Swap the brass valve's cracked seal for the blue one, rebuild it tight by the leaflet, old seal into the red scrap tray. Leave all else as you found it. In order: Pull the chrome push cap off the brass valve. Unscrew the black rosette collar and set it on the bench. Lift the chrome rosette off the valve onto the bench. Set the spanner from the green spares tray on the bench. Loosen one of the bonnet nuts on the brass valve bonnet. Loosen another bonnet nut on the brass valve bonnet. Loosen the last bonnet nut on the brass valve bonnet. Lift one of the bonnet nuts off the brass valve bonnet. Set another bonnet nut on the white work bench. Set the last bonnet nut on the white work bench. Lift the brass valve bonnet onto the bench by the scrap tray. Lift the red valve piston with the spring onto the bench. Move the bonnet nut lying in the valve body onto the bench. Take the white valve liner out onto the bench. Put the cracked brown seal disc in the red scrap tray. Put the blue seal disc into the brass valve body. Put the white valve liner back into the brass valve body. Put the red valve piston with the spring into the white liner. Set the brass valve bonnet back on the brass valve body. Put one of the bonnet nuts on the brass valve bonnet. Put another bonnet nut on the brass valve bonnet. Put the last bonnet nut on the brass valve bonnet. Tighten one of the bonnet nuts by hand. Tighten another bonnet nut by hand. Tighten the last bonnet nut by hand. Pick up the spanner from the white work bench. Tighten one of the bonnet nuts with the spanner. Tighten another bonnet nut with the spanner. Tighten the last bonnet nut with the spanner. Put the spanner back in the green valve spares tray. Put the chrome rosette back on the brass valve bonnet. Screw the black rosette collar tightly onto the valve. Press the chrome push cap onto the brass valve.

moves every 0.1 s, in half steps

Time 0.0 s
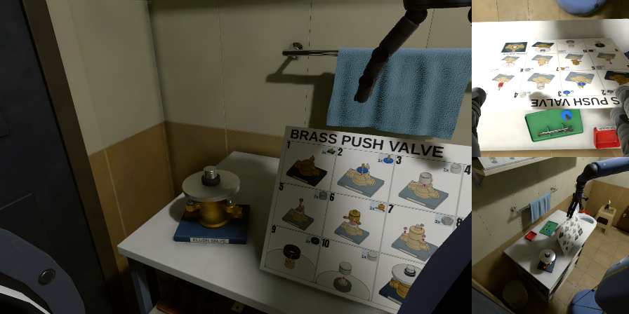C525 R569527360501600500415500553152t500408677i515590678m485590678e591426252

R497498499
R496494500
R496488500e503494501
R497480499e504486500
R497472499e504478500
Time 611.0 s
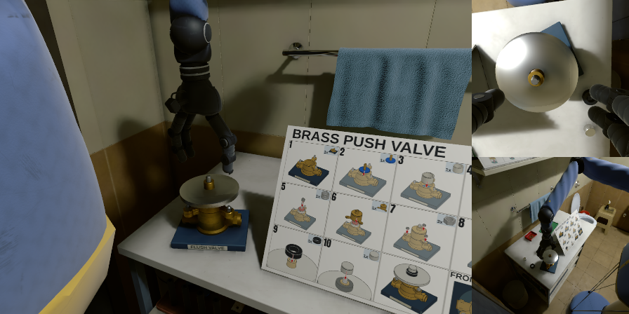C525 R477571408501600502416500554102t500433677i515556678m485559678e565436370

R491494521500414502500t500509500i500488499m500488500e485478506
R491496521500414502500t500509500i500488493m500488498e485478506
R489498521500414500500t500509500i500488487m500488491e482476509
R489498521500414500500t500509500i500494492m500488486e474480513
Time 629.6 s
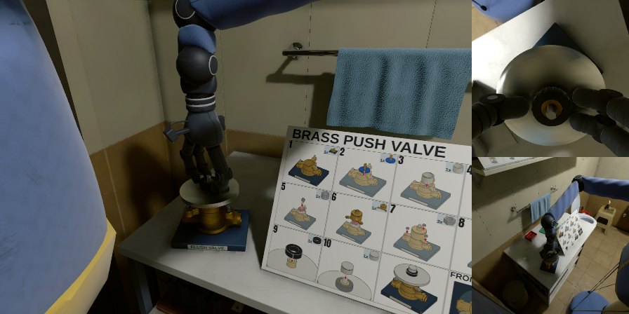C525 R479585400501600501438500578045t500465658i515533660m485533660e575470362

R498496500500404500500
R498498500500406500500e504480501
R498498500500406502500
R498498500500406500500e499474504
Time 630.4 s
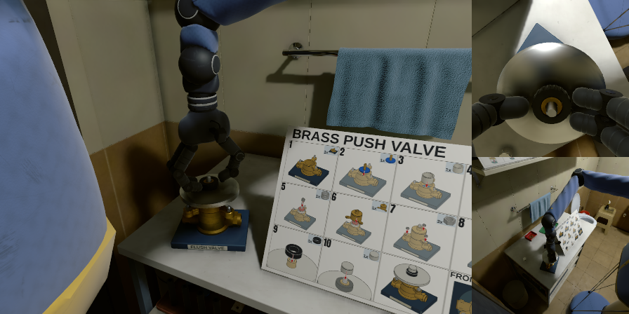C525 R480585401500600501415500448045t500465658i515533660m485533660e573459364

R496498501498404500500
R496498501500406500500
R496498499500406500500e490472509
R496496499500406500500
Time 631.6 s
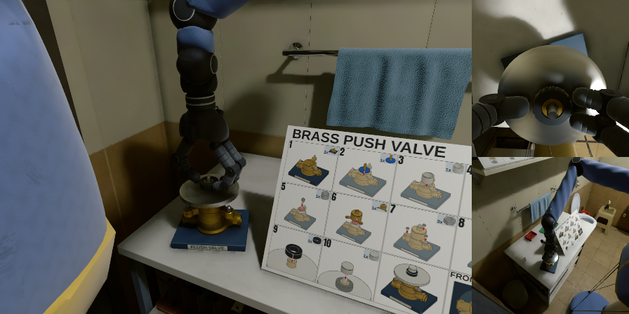C525 R479585401500600499593499463045t500465658i515533660m485533660e564439371

R497498497500402500500
R498496499500402500500e480464509
R497498497498400500500
R498496499498400500500
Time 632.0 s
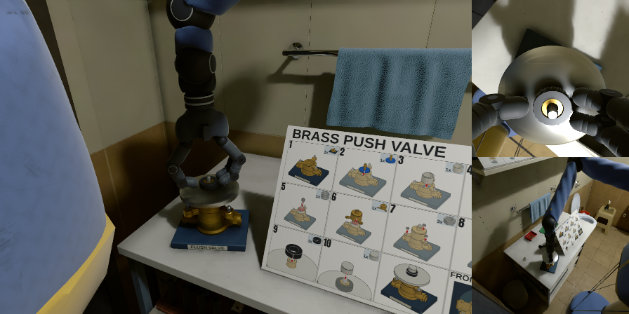C525 R478585401501600500593499538045t500465658i515533660m485533660e558431373

R499498496500402502500i500498500m500498500e479468505
R500496498500432502500t500508500i500490500m500490500
R500496498500472500500t500510500i500490500m500490500
Rt500505500i500495500m500495500
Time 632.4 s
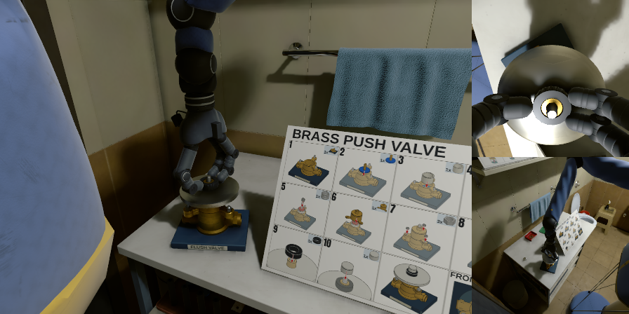C525 R479585400501600500563499578034t500470659i515528661m485527661e555426374

Rt500499499i500499499m500499499
Rt500506496i500494496m500494496
Rt500513493i500488494m500489494
Rt500516493i500486494m500487494
hold
Rt500516493i500486494m500486494
Rm500485494
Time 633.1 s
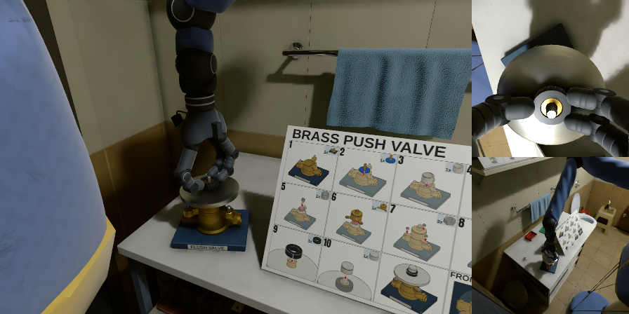C525 R479585400501600500563500577033t500472658i515527660m485526660e555426374

hold
hold
R496498499500542500500
R496498499500584500500
R496498501500600500500
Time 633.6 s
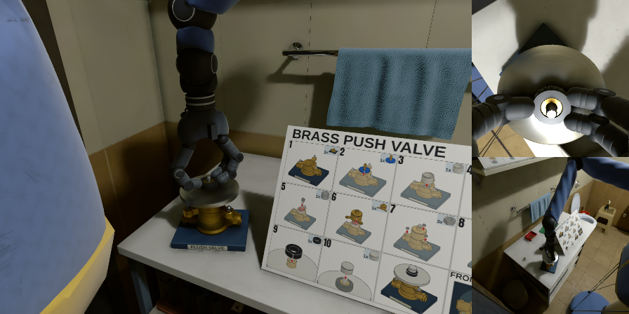C525 R479585400500600499589500546032t500472658i515527660m485526660e558430373

R496498501500600498500
R496498501501600498500e519536493
R496498501501600498500
R496500501500600500500
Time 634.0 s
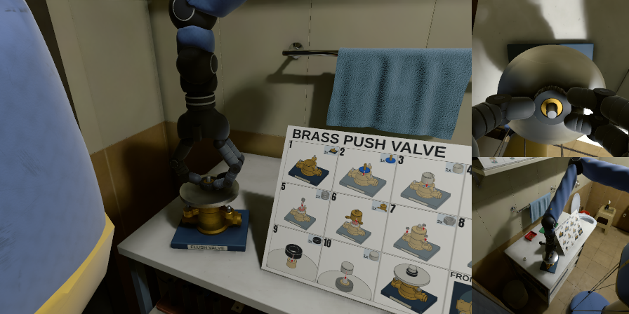C525 R479585401500600499596499472032t500472658i515527660m485527660e563437372

R496498501500600500500e522534488
R496500501501600498500
R496500501501600498500
R496500501500598500500
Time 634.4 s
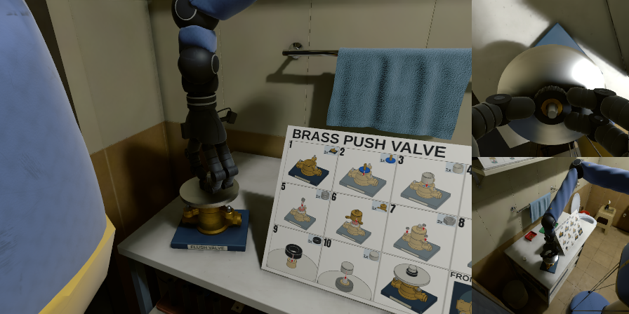C525 R479585401499600500551500414032t500472658i515527660m485527660e567445369

R498500500500596500500e520536489
R498500499500596498500
R498500499500596498500
R496500499500596500500e516530488
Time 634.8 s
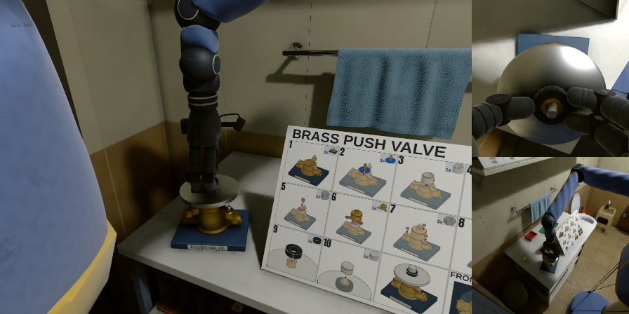C525 R479585401499600500480500402032t500472658i515527660m485527660e571452366

R498500499500594498500
R496500499500594498500
R496500499500596498500e510532491
R498500499500596500500
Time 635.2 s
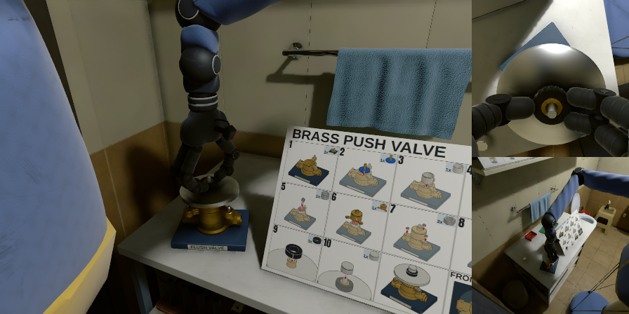C525 R480585401499600501420500440032t500472658i515527660m485526660e573458364

R498500499500594500500e506526492
R496500499500594498500
R495500497500596498500
R495500497500596500500
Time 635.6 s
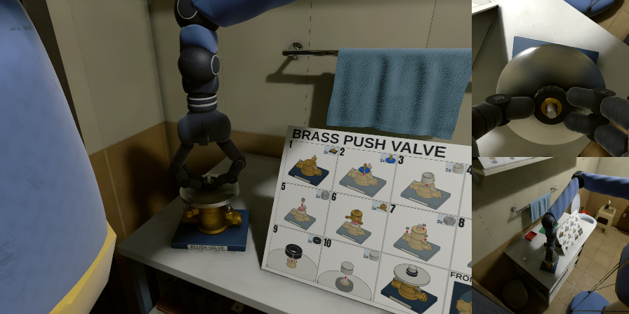C525 R480585401500600501400500508032t500472658i515527660m485526660e574464363

R495500497500594500500e504524493
R495500497500594500500
R495500497500594500500
R495500497500596500500e502526493
